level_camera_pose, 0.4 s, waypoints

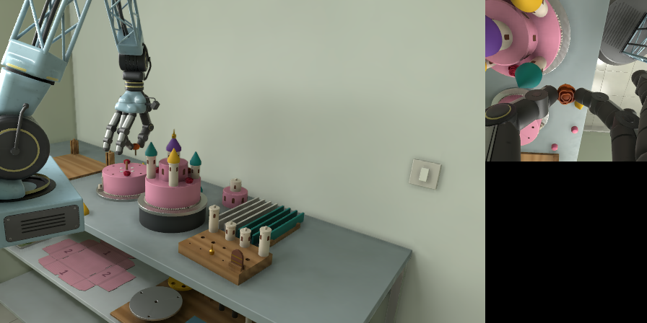R -341 358 1308, 1 100 -3, -55 -2 -84, 21, tips 0 -23 175, 30 94 177, 0 21 177, -30 95 176. Base. Camera 658, 2 29 96, 100 -6 0
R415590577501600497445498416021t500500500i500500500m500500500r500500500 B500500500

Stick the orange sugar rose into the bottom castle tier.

R392598606502600498464498407006t500518493m500474489
